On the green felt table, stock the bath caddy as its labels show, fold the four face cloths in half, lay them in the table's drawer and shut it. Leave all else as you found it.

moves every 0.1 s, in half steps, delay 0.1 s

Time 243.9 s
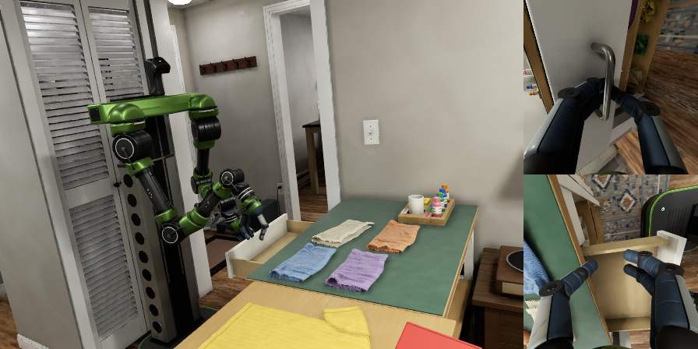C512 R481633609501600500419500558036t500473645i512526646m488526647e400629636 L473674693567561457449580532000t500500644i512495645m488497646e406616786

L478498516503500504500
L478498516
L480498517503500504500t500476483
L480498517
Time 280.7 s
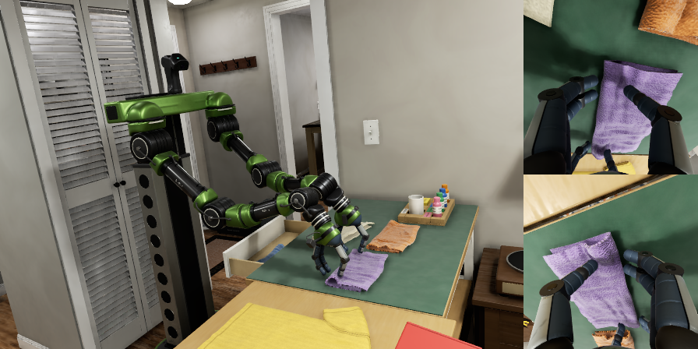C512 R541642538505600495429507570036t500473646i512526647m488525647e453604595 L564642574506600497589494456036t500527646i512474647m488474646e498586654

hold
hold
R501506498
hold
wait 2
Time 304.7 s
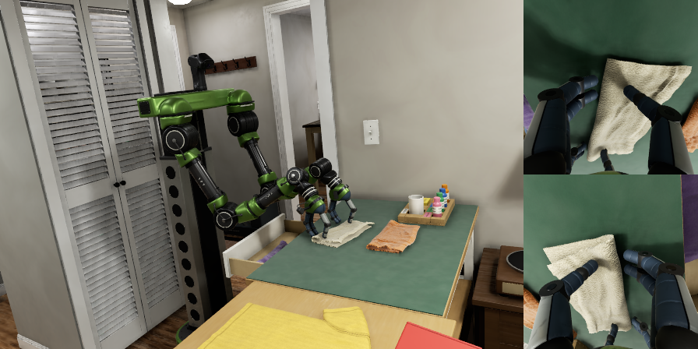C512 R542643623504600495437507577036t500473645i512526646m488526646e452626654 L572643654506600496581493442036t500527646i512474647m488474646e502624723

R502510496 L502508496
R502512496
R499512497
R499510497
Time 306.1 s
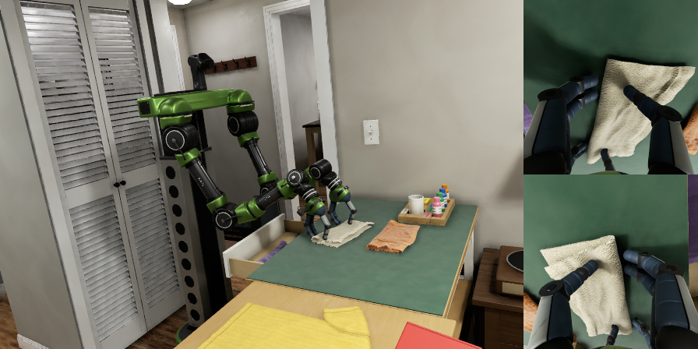C512 R542645622505600495437507577036t500473645i512526646m488526646e451626654 L572644653506600496581493442036t500527646i512474647m488474646e502624723

hold
hold
hold
hold
L502506496
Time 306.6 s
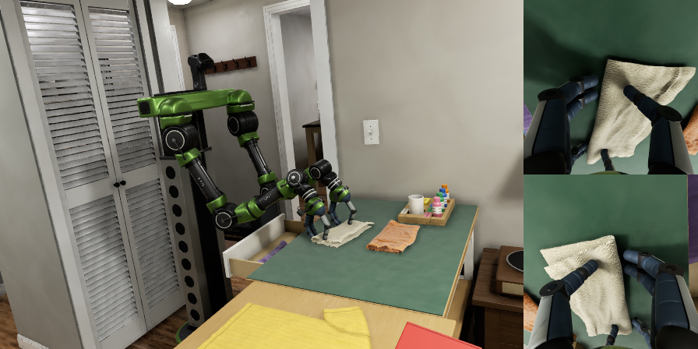C512 R542645623505600494437507577036t500473646i512526646m488526646e451627654 L572645653506600496581493442036t500527646i512474647m488474646e502624724

hold
hold
R502506496
hold
L502506496
hold
R499508497
Lt500501500
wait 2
Rt500505500i500496500m500495500 Lt500496500i500505500m500505500
hold
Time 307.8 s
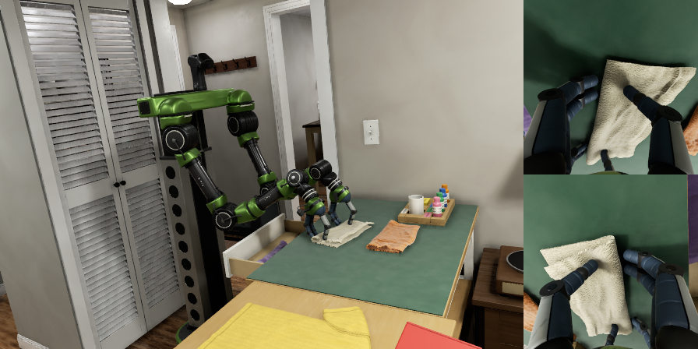C512 R542645622505600494437507577033t500474646i512524646m488524646e451626654 L572645653506600496581493442033t500526645i512476647m488476646e502624724

Rt500505500i500496500 Lt500495500i500505500
Rt500500499i500496500m500495500 Lt500495500i500505500m500505500
Ri500496500 Lt500495500i500505500m500505500
R500506500i500496500m500496500 Lt500495500i500505500
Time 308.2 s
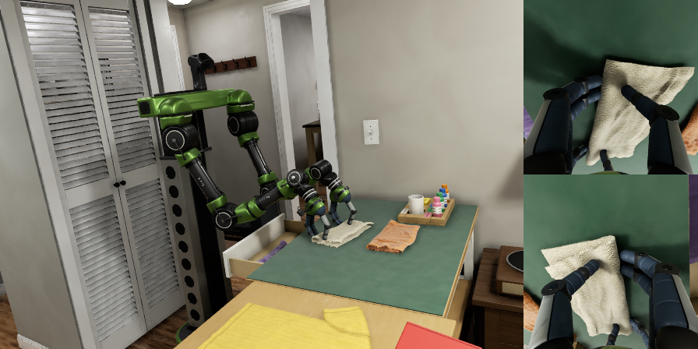C512 R542645622505600494437507577029t500474645i512520646m488520646e451627654 L572645653506600496581492442025t500523646i512481647m488481646e502624723

R501506498i500496500m500495500 Lt500494500i500505500m500505500
Rt500499500i500496500 L499508497t500494500i500505500m500505500
Ri500496500m500495500 Lt500499499i500505500m500505500
R501508498i500496500m500495500 Li500506500m500505500
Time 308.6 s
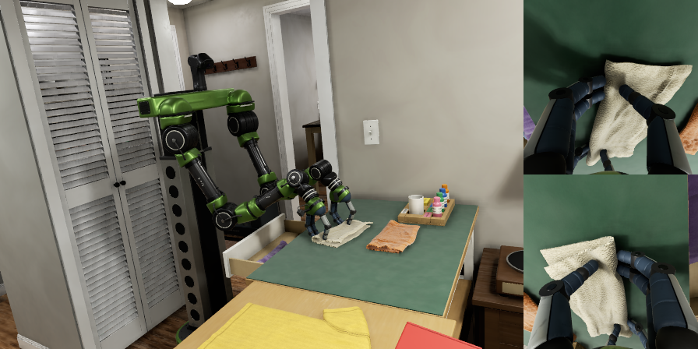C512 R542645622505600495437507577025t500474645i512516646m488515646e451626654 L572645653506600495581492442017t500521646i512486647m488486647e502624723

Ri500496500m500495500 L498506499i500506500m500505500
Rt500499501i500496500m500495500 L499506497i500506500m500505500
Ri500496500m500495500 Lt500499500i500506500m500506500
Ri500496500m500495500 Li500507499m500506499
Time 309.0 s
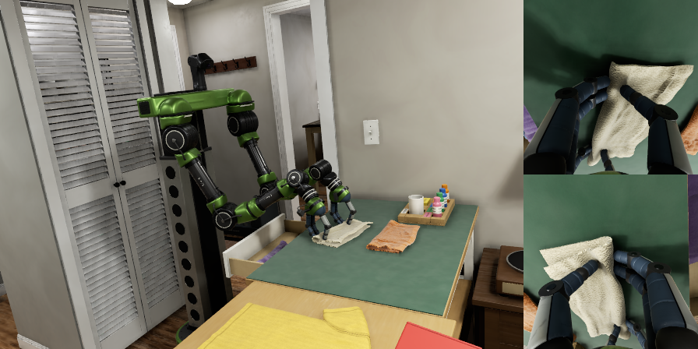C512 R542645623505600494437507577019t500473645i512511646m488509647e451626654 L572645653506600496581492442013t500522646i512493647m488491647e502624724

Ri500495500m500495500 L502508496i500507499m500506499
Ri500495500m500495500 Lt500499500i500506499m500506499
Ri500495500m500494500 Lm500506500
Ri500495500m500494500 Lm500506500
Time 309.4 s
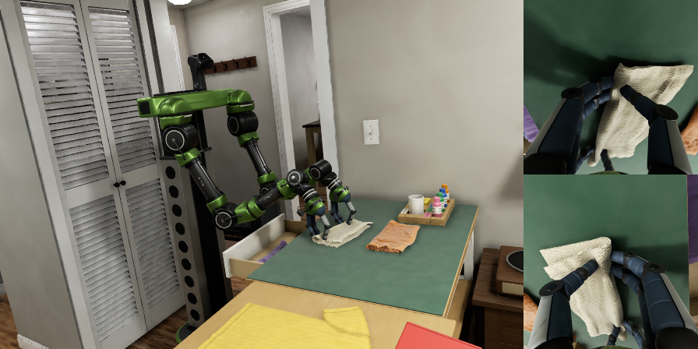C512 R542645623505600494437507577015t500473645i512507647m488504647e451626654 L572645653506600496581492442010t500522646i512497647m488494647e502624724

Ri500495500 L502506496t500494498i500504498m500505498
Ri500494500m500497499 Lt500485495i500511495m500511494
R500506496t500508498i500494497m500493496 Lt500478491i500516491m500516490
Rt500517495i500489494m500487493 Lt500478491i500516492m500516491
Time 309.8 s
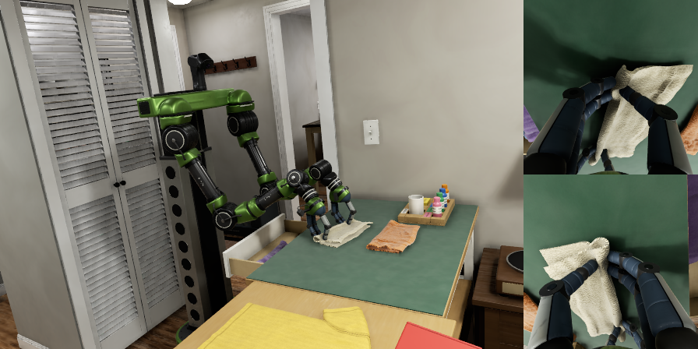C512 R542645623505600494437507577010t500474645i512501647m488500647e451626654 L572645653506600496581493442002t500519645i512500646m488500645e502624723

Rt500523492i500486491m500484491 L501506498
R499508497i500488493 Li500515492m500512494
hold
L501508498
hold
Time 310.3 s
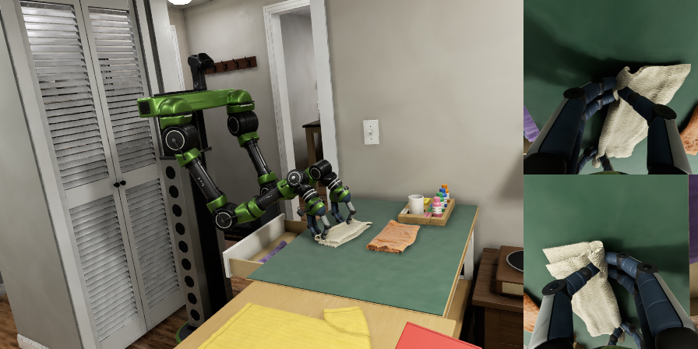C512 R542645622505600495436507577002t500479644i512499644m488498645e451626654 L572645653506600496581493442001t500518644i512500646m488500645e502624723

hold
R503498495 L505498496
R506488492 L506488492
R511476488 L510476489502498501500
R512466486499498502500 L513466489
R512458486 L511458488
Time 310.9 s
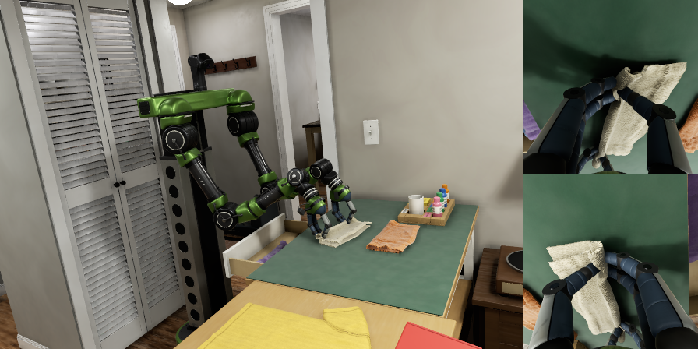C512 R543643622504600495436507577002t500480644i512499644m488498646e454625653 L573642652506600496581493442001t500518644i512500646m488500645e504623721

R510452485500498500500 L508452489500498500500
R507448486502498501500 L505448491500496500500
R505442487500496500500 L502444492
R502440488500496500500 L499438493502496501500
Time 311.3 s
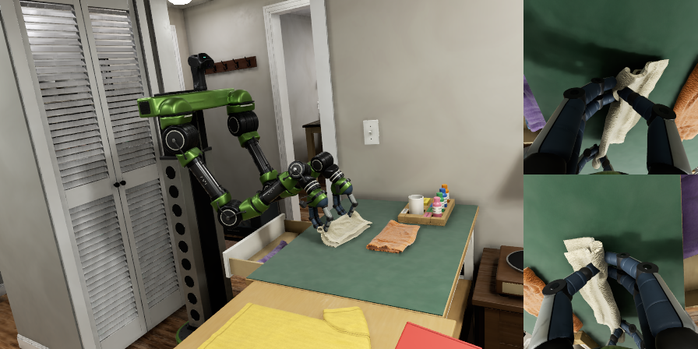C512 R545634620504600495435507576002t500480644i512499644m488498646e459623651 L574634651506600496582493444001t500518644i512500646m488500645e507620718

R500436487500494500500 L497434494502494501500
R498434486500494500500 L493432492500494500500
R492432485500492500500 L486434493500492500500
R477440488500492500500 L470440498500492500500
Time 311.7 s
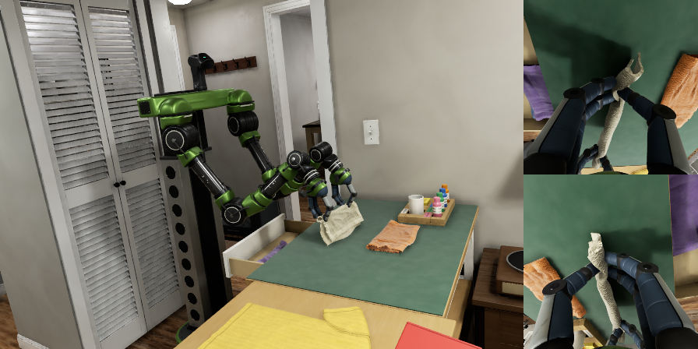C512 R545623618504600495433507574002t500480644i512499644m488498646e463620649 L573622650506600496584493446001t500518644i512500646m488500645e510617713

R460448495500492500500 L451450504502492501500
R445464501502492501500 L435462511502492501500
R435476507502492501500 L427476514502490501500
R432490510502492501500 L424490517502490501500
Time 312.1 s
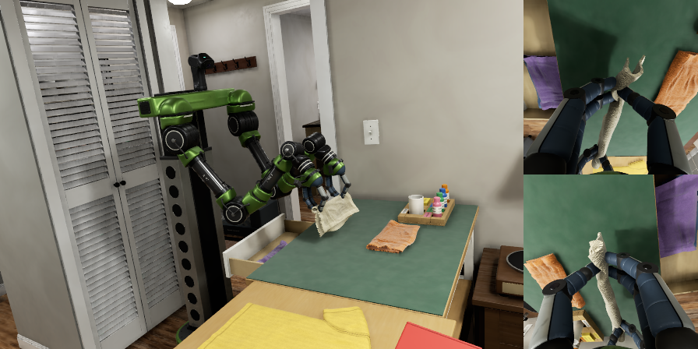C512 R536614618505600495429507570002t500480644i512499644m488498646e462620648 L563613652506600497587493451000t500518644i512500646m488500645e507617711

R429498510501492503500 L423500518502492501500
R431506511501494503500 L422506520501492503500
R433508512503494504500 L424508521501494503500
R434510513501494503500 L426510520501494503500
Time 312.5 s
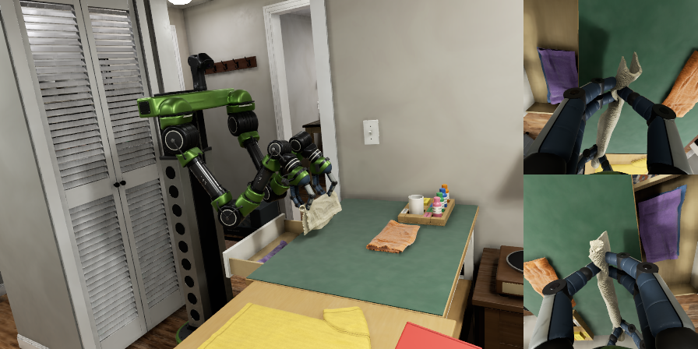C512 R525613621504600496426506567002t500480644i512499644m488498646e455624649 L550613655505600497589494455000t500518644i512500646m488500645e500621714

R434512513501494503500 L429510519503494504500
R437512512 L433512517
R441514510502496501500 L435514516502494501500
R444516507502496501500 L439516513
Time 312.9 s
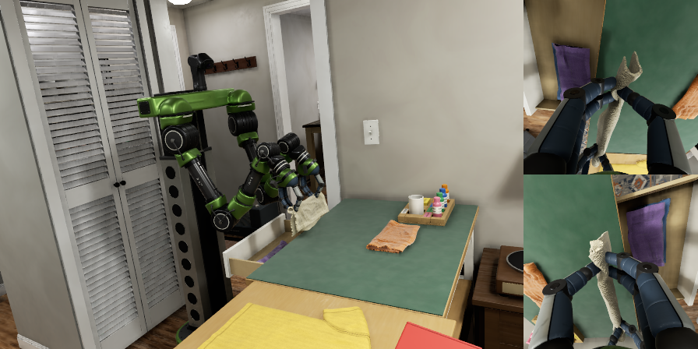C512 R515614623504600496424506565001t500480644i512499644m488498646e447628651 L540614658504600498590495457000t500518644i512500646m488500645e494624717

R449518507502496501500 L444520512
R454520505 L451520508502496501500
R459520506 L458520507
R464518504500498500500 L463518506
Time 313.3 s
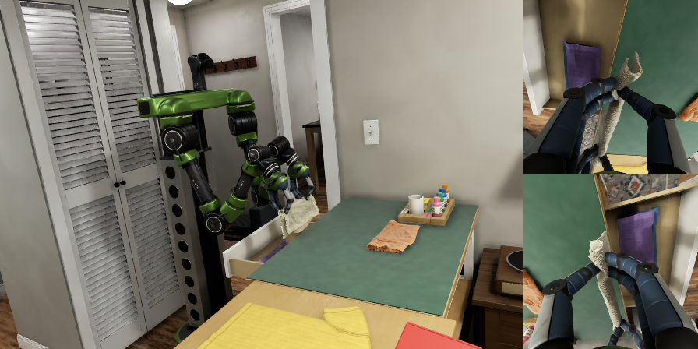C512 R507617625504600497423505563001t500480644i512499644m488498646e440630653 L530616661505600498591495459000t500517644i512500646m488500645e489626720

R470516502 L469516507
L480512503
R490508497
hold
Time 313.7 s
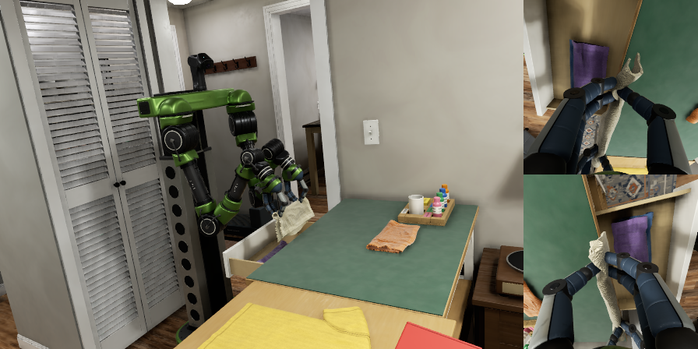C512 R502619626504600497422505563001t500480644i512499644m488498646e435632655 L525619662504600498591495459000t500517644i512500646m488500645e486628722

hold
hold
hold
hold
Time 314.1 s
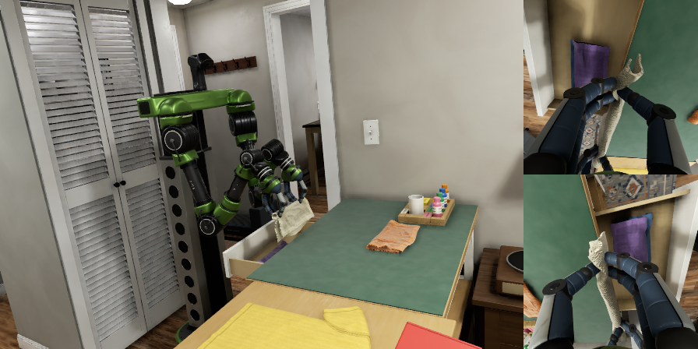C512 R502619626504600497422505563001t500480644i512499644m488498646e435632655 L525619662504600498591495459000t500517644i512500646m488500645e486628722

hold
hold
hold
hold
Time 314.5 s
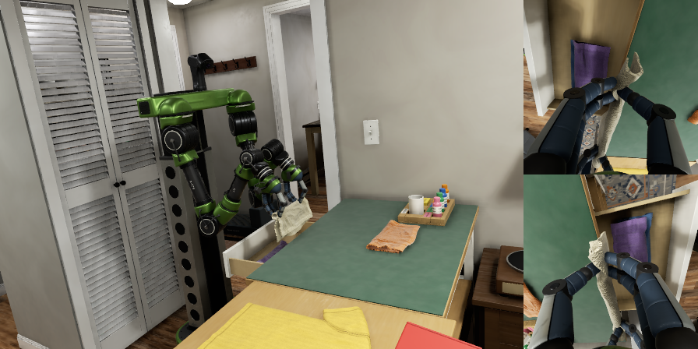C512 R502619626504600497422505563001t500480644i512499644m488498646e435632655 L525619662504600498591495459000t500517644i512500646m488500645e486628722

hold
hold
hold
hold
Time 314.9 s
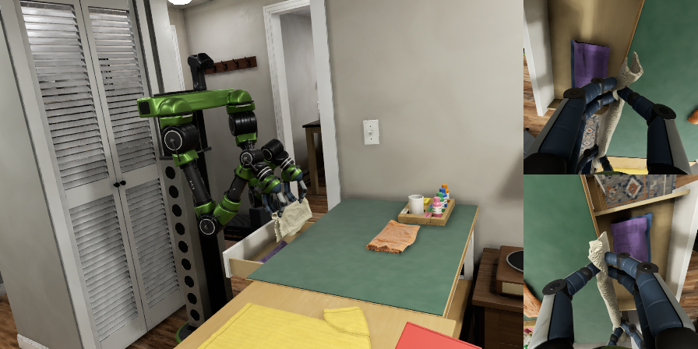C512 R502619626504600497422505563001t500480644i512499644m488498646e435632655 L525619662504600498591495459000t500517644i512500646m488500645e486628722

hold
hold
hold
hold
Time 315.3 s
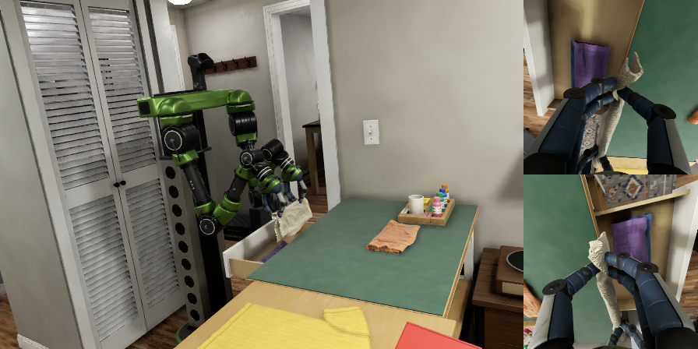C512 R502619626504600497422505563001t500480644i512499644m488498646e435632655 L525619662504600498591495459000t500517644i512500646m488500645e486628722

hold
hold
hold
hold
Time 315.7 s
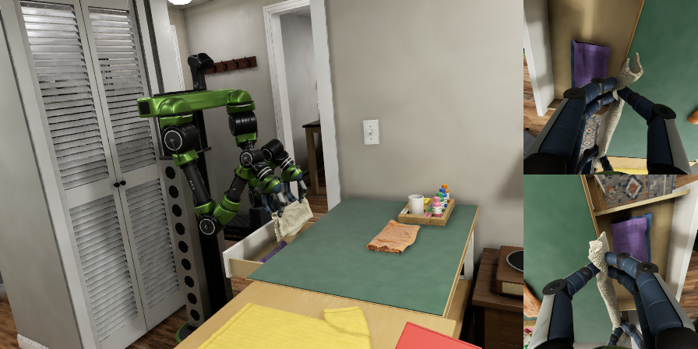C512 R502619626504600497422505563001t500480644i512499644m488498646e435632655 L525619662504600498591495459000t500517644i512500646m488500645e486628722

hold
hold
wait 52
R496508500 L496506500500498500500
R492514503501498503500 L490512502
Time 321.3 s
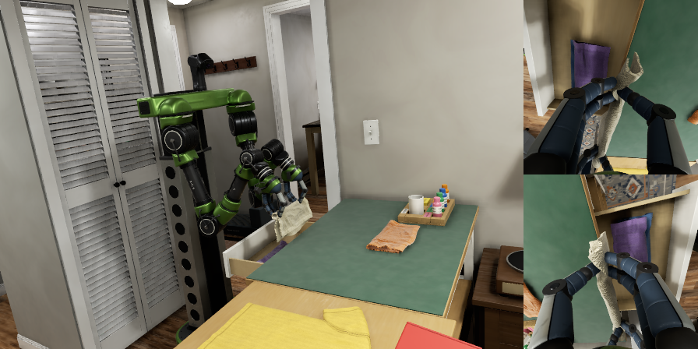C512 R502619626504600497422505563001t500480644i512499644m488498646e435632655 L525619662504600498591495459000t500517644i512500646m488500645e486628723

R487522507 L487518504
R486526506 L486524506
R488532505500500500500 L488530505
R492538503 L491536504499500497500
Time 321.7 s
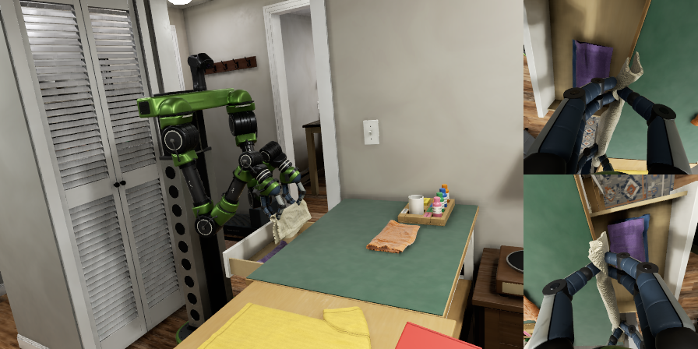C512 R499624627503600497422504562001t500480644i512499644m488498645e430633657 L522623663504600498591495460000t500517644i512500646m488500645e484629726

R496542500499500497500 L495542502
R499546497 L498548499
R503550495497500496500 L505550496499500497500
R506552492496500495500 L508550493498498495500
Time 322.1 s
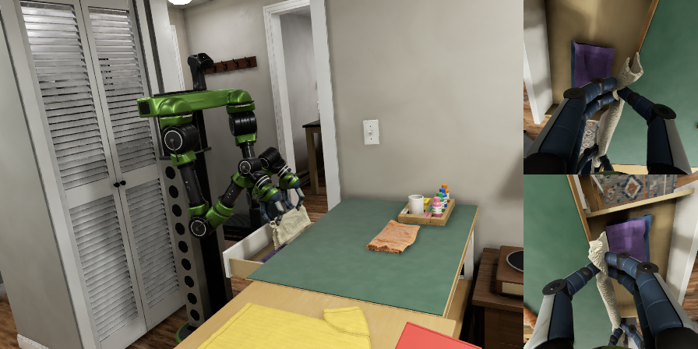C512 R499630628504600496422506562001t500480644i512499644m488498645e423634659 L522629664506600498591494460000t500517644i512500646m488500645e482631732

R506554492496500495500 L508552493497498494500
R505554494 L505554494
R499556497499500497500 L498556499
R493558501 L494558503
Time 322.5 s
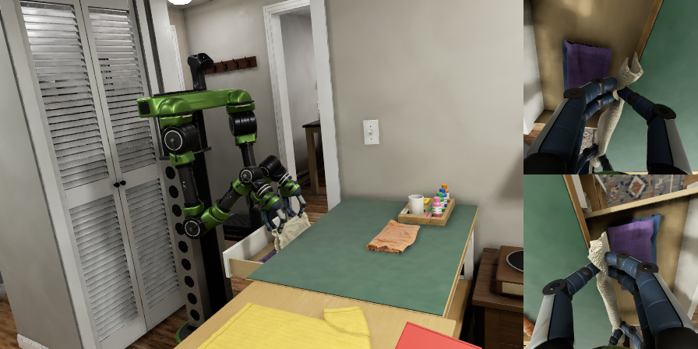C512 R500638627506600494422508562001t500480644i512499644m488498645e416634662 L523637663508600496592491461000t500517644i512500646m488500645e480632738

R486556506 L487558507
R481554510 L482554509502500501500
R476552512502500501500 L477552513
R472548515 L474548516501500503500
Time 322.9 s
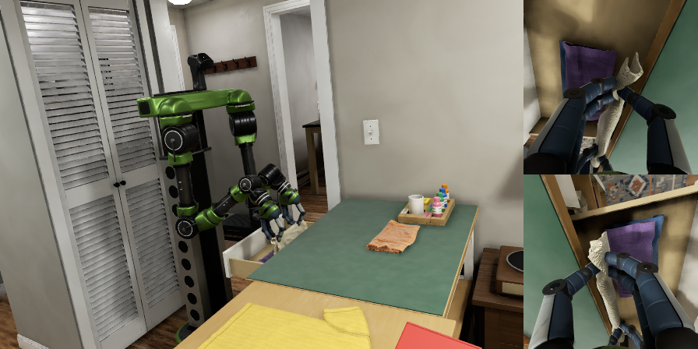C512 R497647629506600494422509562001t500480644i512499644m488498645e407634664 L520646665508600497591491461000t500517644i512500646m488500645e478634744

R472546515 L471546516
R471546516502500501500 L470544518501500503500
R472544515501500503500 L471544516
R472544515503500504500 L474542516
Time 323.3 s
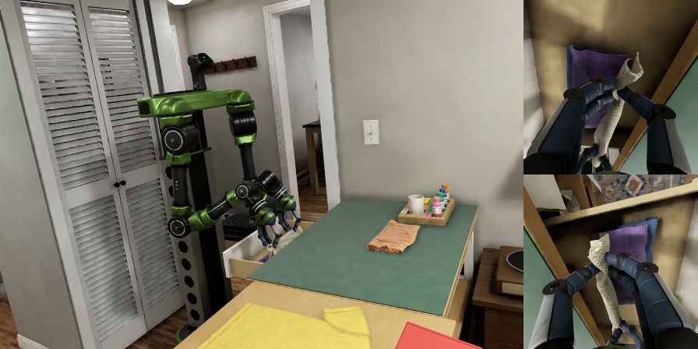C512 R492654632506600495422507562001t500480644i512499644m488498645e399633667 L515654668507600497591492460000t500517644i512500646m488500645e475634751

R473542513 L474542516501500503500
R473540513 L475540514
R476538512502500501500 L477538513501500503500
R478534511 L478534511
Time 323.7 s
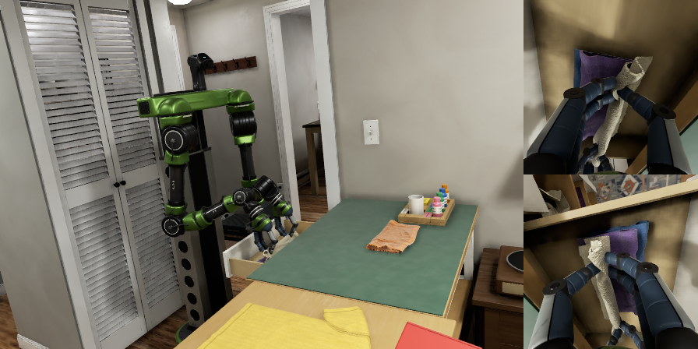C512 R487661635504600496422506562001t500480644i512499644m488498645e392631668 L511660671506600497591493460000t500517644i512500646m488500645e474634757

R479532509502500501500 L481532510
R482530509 L484530510501500503500
R483526507 L484524510
R486520506 L485520508
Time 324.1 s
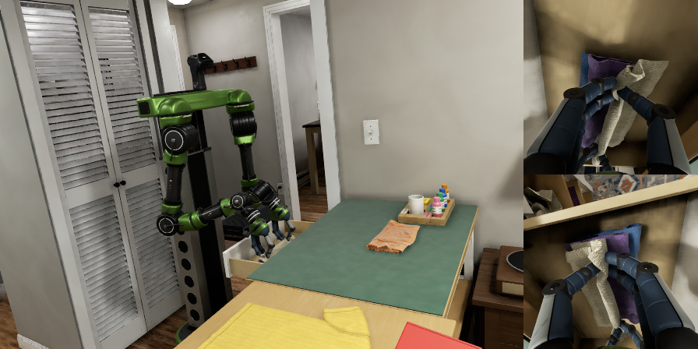C512 R484666637504600497422505562001t500480644i512499644m488498645e387630669 L507665673505600497592495460000t500517644i512500646m488500645e473634761

hold
R496508500 L495508502
hold
hold
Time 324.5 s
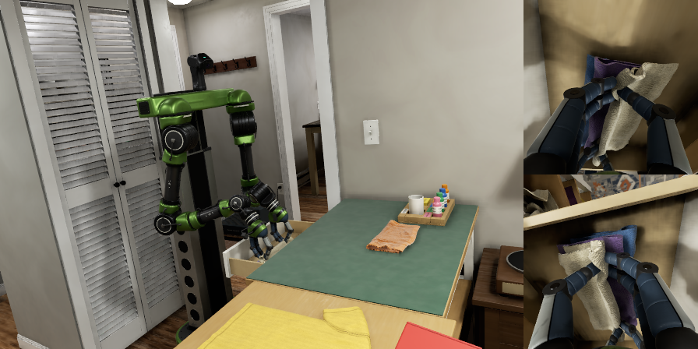C512 R483667638504600497422505562001t500480644i512499644m488498645e386629670 L506666674505600497592495460000t500517644i512500646m488500645e473634762

hold
R496502498 L498502499
R496502500t500514496i500495497m500494496 L497502501t500486495i500508495m500506497
R493502501t500506500i500509501m500509500 L494502503t500495499i500493499m500492500
R492504503t500503502i500516502m500517501 L492502503t500498501i500486501m500486502
